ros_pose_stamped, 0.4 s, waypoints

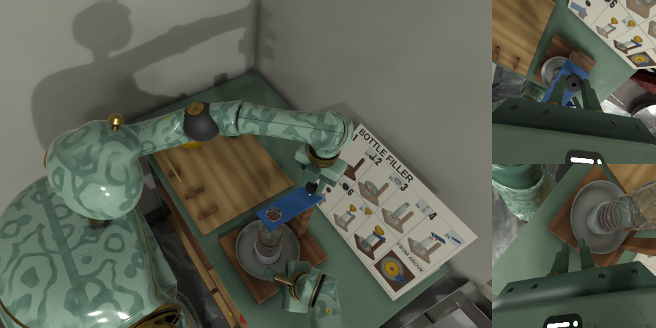R 394 -193 915, -2 46 -89, 59 72 36, 20. L 552 -78 1091, 1 0 -100, 35 -94 0, 30. Base. Camera 132 -391 1845, 34 49 -80, 84 -54 2
right_pose: {position: {x: 0.3940, y: -0.1933, z: 0.9153}, orientation: {x: -0.299, y: -0.925, z: -0.222, w: 0.080}}
right_gripper: {position: 0.0196}
left_pose: {position: {x: 0.5521, y: -0.0780, z: 1.0915}, orientation: {x: -0.984, y: -0.180, z: -0.003, w: 0.001}}
left_gripper: {position: 0.0297}
base: {forward: 0.0000, left: 0.0000, turn_left: 0.000}

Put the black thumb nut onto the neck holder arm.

right_pose: {position: {x: 0.3939, y: -0.1931, z: 0.9152}, orientation: {x: -0.299, y: -0.925, z: -0.222, w: 0.080}}
left_pose: {position: {x: 0.5526, y: -0.0780, z: 1.0852}, orientation: {x: -0.999, y: -0.045, z: -0.002, w: 0.001}}
left_gripper: {position: 0.0001}
